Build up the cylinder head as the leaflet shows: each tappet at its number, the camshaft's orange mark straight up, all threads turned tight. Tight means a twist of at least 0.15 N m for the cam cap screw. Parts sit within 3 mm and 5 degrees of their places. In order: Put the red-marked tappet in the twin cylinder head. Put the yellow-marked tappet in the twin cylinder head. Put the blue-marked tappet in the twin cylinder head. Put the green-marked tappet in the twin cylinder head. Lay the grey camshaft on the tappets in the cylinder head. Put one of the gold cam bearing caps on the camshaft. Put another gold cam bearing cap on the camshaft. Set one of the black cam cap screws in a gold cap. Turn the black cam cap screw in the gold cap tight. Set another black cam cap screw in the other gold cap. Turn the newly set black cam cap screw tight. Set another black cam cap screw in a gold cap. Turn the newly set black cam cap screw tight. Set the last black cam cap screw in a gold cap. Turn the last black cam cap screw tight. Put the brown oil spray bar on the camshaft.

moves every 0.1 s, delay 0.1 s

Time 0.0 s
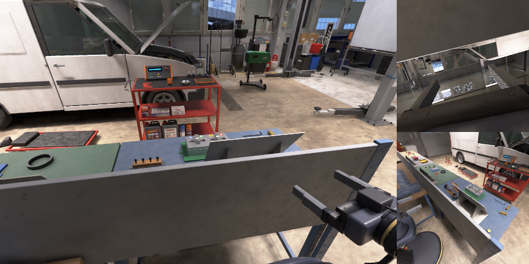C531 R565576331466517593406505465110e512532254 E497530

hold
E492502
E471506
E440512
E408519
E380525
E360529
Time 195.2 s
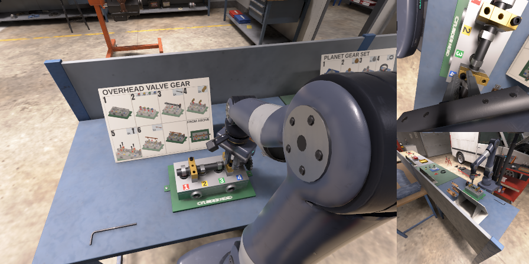C546 R528632344501600499414501551018e531524277 E489546

R500500500501464500500
R501500500500487500500
hold
hold
R500500499500506500482
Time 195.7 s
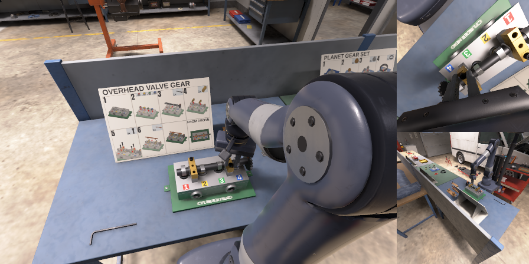C546 R528632344501600500402501522018e531524277 E489546

R500500499500514500500
R500500500500532500500
R501500500500549500500
R501500500500556500500
R501499500500559500500
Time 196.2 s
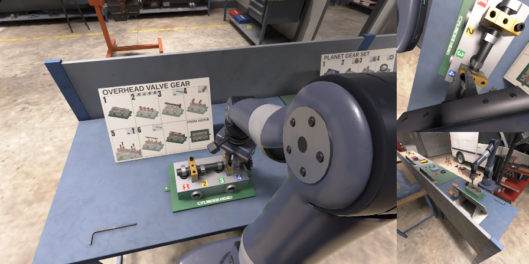C546 R528632344501600500437501578012e531524277 E489546

R501499500500558500500
R501499500500560500500
R501499500500560500500
R501499500500558501500
R501499499500557501500
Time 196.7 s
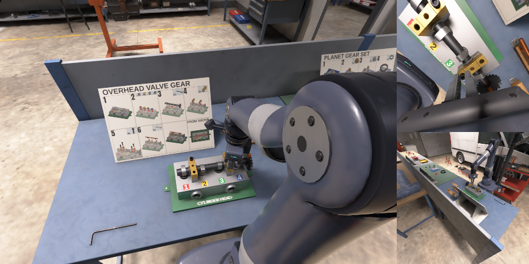C546 R528632344501600500540500592012e531524277 E489546

R501499499500559500500
R501499499500560500500
R501499499500559500500
R501499499499559500500
R501499499499559501500
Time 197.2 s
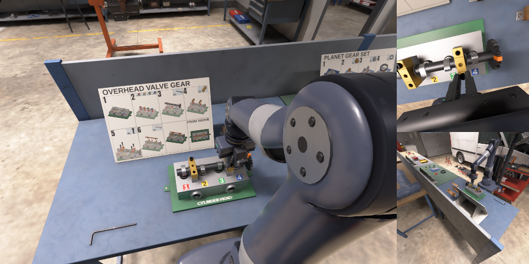C546 R528632344501600500600499506012e531524277 E489546

R500499499500559501500
R500499499500559500500
R500499499500559500500
R500499499500560500500
R500499499500558501500
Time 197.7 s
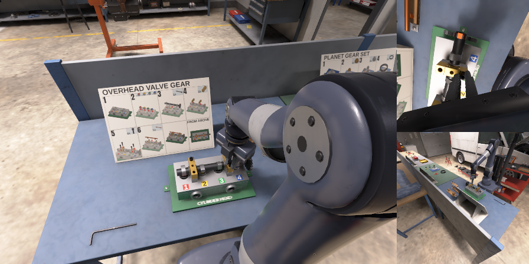C546 R528632344501600500551499414012e531524277 E489546

R500499499500559501500
R500499499500558501500
R500499500500556500500
R500499500500547500500
R500499500500536500500
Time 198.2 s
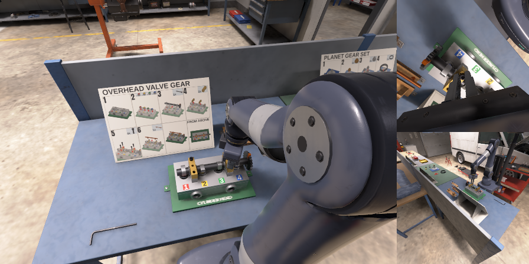C546 R528632344501600500453500412012e531524277 E489546

R500499500500531501500
R500499500500530501500
R500499500500530500500
R500499500500530500500
R500499500500530500500
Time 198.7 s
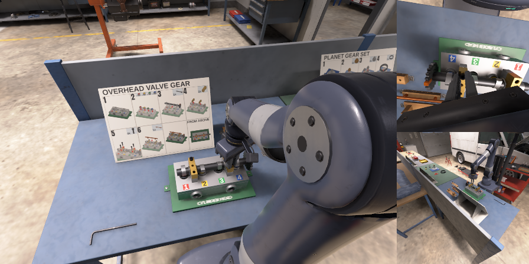C546 R528632344501600500415501447012e531524277 E489546

R500499500500528500500
R500499500500518500500
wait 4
R500498500
R500498499
hold
hold
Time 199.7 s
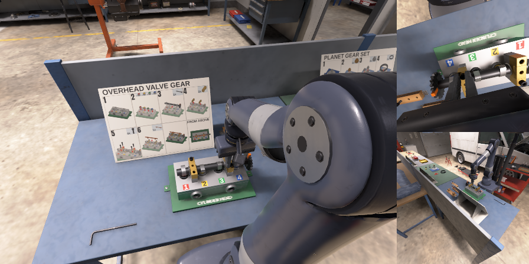C546 R528632344501600500403501476012e531524277 E489546

R500498499500494500510
R500498499500486500506
R500498500500470500500
R501499500500454500500
R501500500500446500500
R500500500500446500500
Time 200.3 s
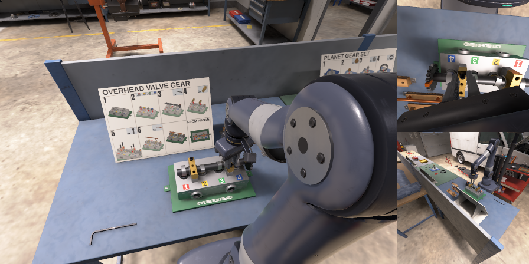C546 R528631344501600500421501438018e531524276 E489546

R500500500500446500500
R501500500500446500500
R501500499500445500500
R500500499500446500500
R500500500500444500500
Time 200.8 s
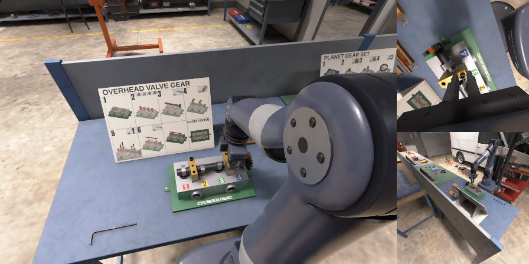C546 R528632344501600500511500401018e531524276 E489546

R500500500500448500500
R501500500500468500500
R501499500500488500500
hold
hold
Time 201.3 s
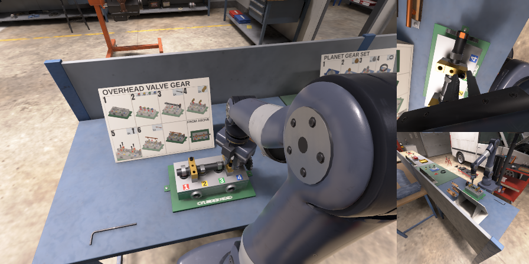C546 R528632344501600500573499431018e531524276 E489546

R500500500500506500482
R500500500500513500500
R500500500500522500500
R501500499500530500500
R501500499500534500500
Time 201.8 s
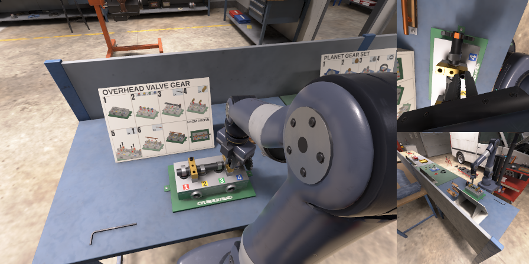C546 R528632344501600500554499416012e531524276 E489546

R501500499500534500500
R501500499500534500500
R501501499500533500500
R501501499500526500500
R500500500500493500500
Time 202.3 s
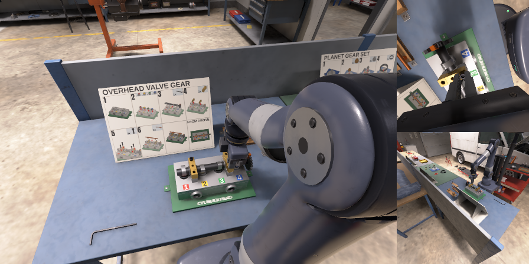C546 R528632344501600500496500400011e531524276 E489546

hold
hold
hold
hold
R501500500500500500510
R501500500500500500508
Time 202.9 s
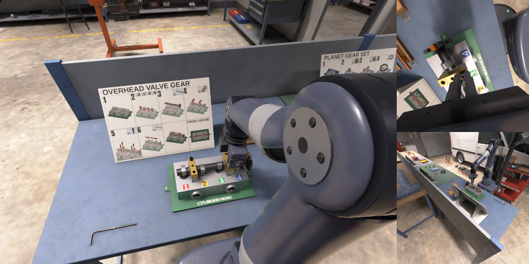C546 R528632344501600500507500400011e531524276 E489546

hold
hold
R500499500
R500495499
R501491500
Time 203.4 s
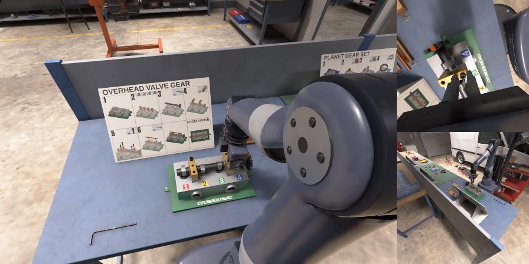C546 R528631344501600500507500400019e531524276 E489546

R504485502500498500500
R509481505500496500500
R519480511500490500500
R530482518500483500500
R542489524500476500500
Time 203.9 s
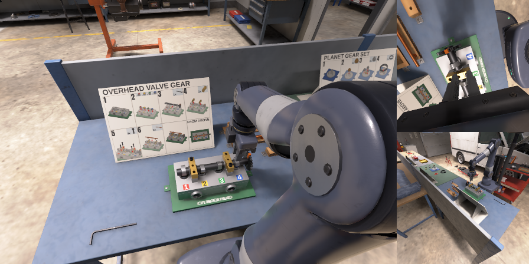C546 R536622349501600500521500402019e531524275 E489546

R550495529500470500507
R554502531500464499500
R554507531501461499500
R554512531501460499500
R554516531500459499500
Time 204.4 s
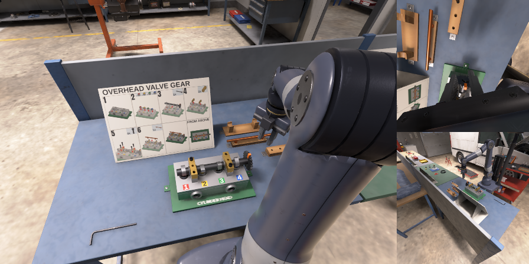C546 R563623365500600500577500436026e539527294 E489546

R553521531500458499500
R551524529501460499500
R548529527501464499500
R543532525501468499500
R535532520501474499500
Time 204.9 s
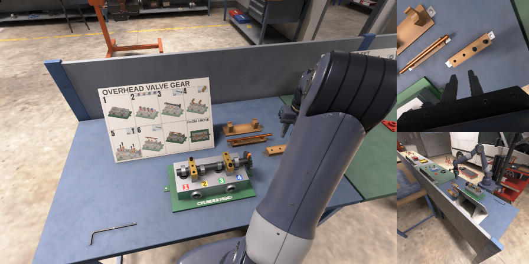C546 R590637380499600499600501501026e555539315 E489546

R525528514501483499500
R514520509501490499500
R507512504500495499500
hold
R500501499
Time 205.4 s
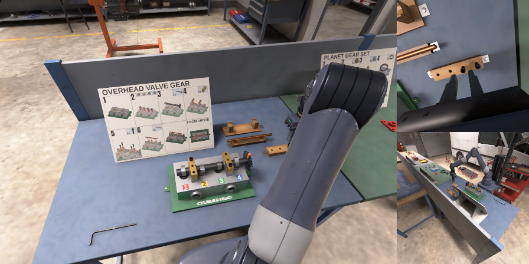C546 R598646384500600499598500520026e560546321 E489546

R499500499
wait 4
R499500499
hold
hold
hold
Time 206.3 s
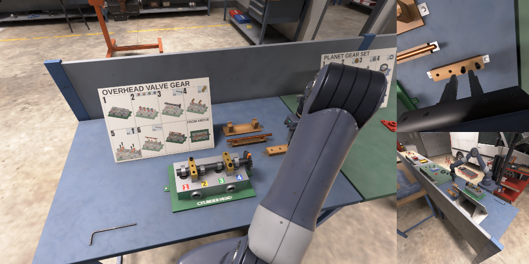C546 R597646384500600500598500519026e560546321 E489546

R500501500
R500504500
R500509499
R500512499501500500500
R500512499
R501510499
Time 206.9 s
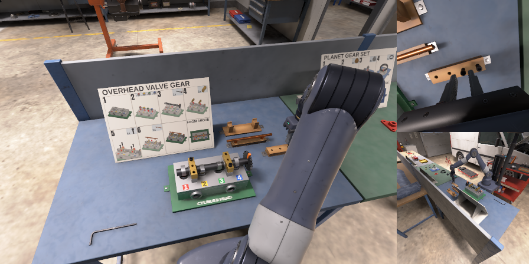C546 R597650384500600500598500519026e561548323 E489546

R500508499500500499500
R500505499
hold
hold
R500499500500500500474
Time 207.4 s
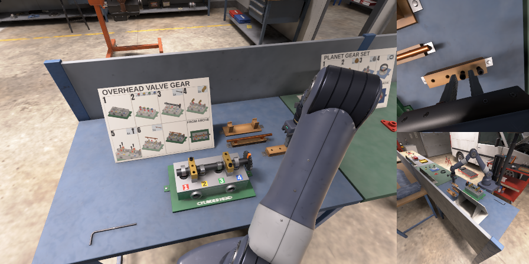C546 R598654384501600500598499519026e562548324 E489546

hold
hold
hold
hold
hold
R499497499
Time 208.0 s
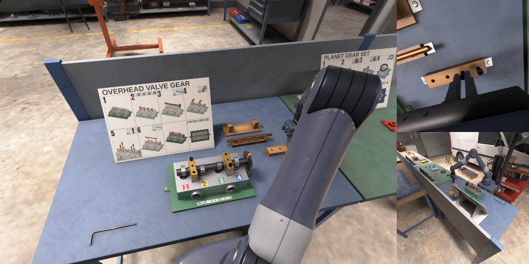C546 R598653384501600500598499519012e562548324 E489546

R499493499
R500487499
R500482499
R499477499
R498473499500499500500
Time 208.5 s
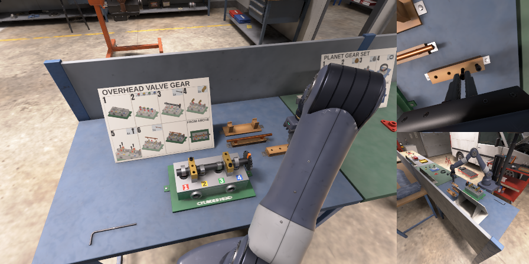C546 R597648384501600500598499519012e561547322 E489546

R493471497500494500500
R487471493500489500500
R477470488500481500500
R467469484500472500500
R457470481500463500500
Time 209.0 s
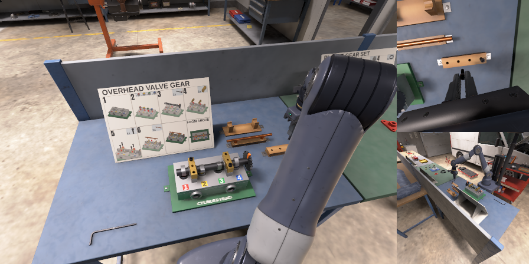C546 R590632380501600501591499541012e555539315 E489546

R452473478499457500500
R448477476499452500500
R447481475499449500500
R446485475499447500500
R447489475500447500500
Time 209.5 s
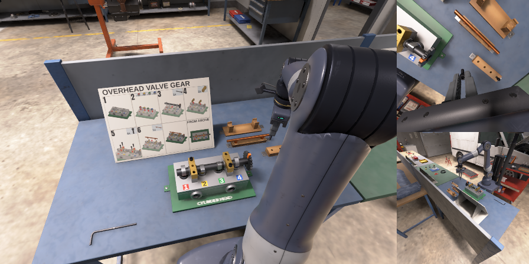C546 R560619368501600500519500598012e538527294 E489546

R447492475500447501500
R447494475499447501500
R446496475499446500500
R445498474499447500500
R444501473499448501500
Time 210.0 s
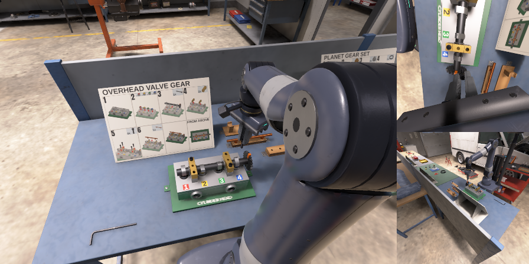C546 R532616354502600500428502569012e531524278 E489546

R443503473499449501500
R445505474500454501500
R446507473499458501500
R455509477499468502500
R464510482499476502500
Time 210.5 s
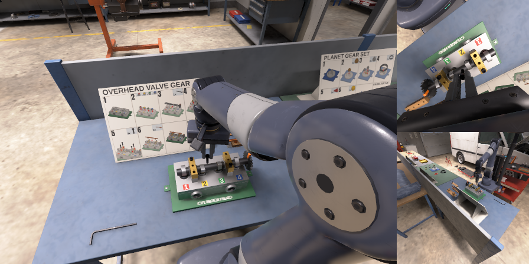C546 R504619341502600499400502495012e530524272 E489546

R478508489500485501500
R489506495500493501500
R496503498
R499501500500499500500
hold
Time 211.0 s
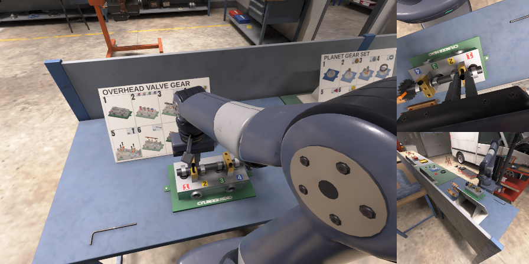C546 R497622338501600499402501480012e530524272 E489546

hold
hold
hold
R501500500
R501500501
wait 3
R501500500
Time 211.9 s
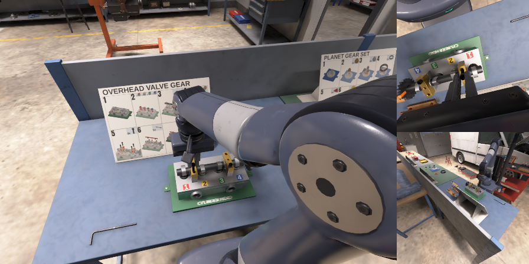C546 R497622338501600499402501480012e530524273 E489546

R502502501
R503504502
R502505501501500500500
R501505500
R501505500
R501505501
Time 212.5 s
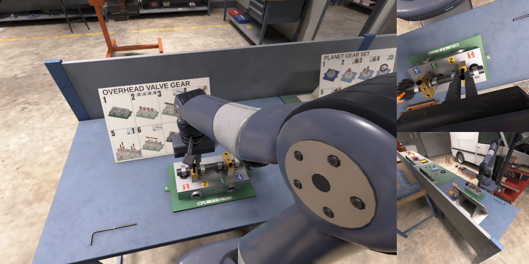C546 R498625339501600500402501480012e529524274 E489546

R501505500
R501505500
R501506500
R501506500
R501505500
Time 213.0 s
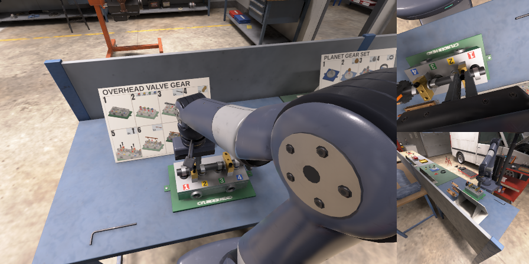C546 R498628339501600500402501480012e528524276 E489546

R501505500
R501505500
R501505500
R501505500
R501504500
